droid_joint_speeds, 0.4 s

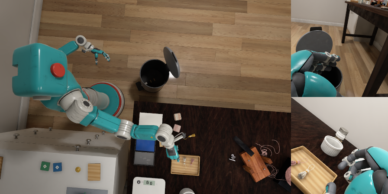R joints 32 52 33 78 -22 -91 76, 246 -580 882, 18 -47 -87, -57 -77 30, 12, tips 11 15 72, 11 46 73, 4 29 49, -7 26 44, -14 25 40. L joints -3 22 -2 102 89 -70 -14, 254 64 694, -38 -79 -48, -89 45 -4, 63, tips 10 8 81, 14 -69 82, 3 -70 83, -8 -70 80, -19 -69 68. Torso joints 231. Camera 262 -323 1639, 5 6 -100, 76 -65 0

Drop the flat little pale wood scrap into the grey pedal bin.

[0.08, -0.05, 0.12, 0.07, -0.08, 0.00, -0.13, 0.82, 0.000, 0.000, 0.000, 0.000, 0.000, 0.000, 0.000, 0.000, 0.000, 0.000, 0.000, 0.000, 0.000, 0.000, 0.000, -0.01, 0.06, -0.02, 0.09, 0.03, 0.06, 0.03, 0.00, 0.000, 0.000, 0.000, 0.000, 0.000, 0.000, 0.000, 0.000, 0.000, 0.000, 0.000, 0.000, 0.000, 0.000, 0.000, -0.092]
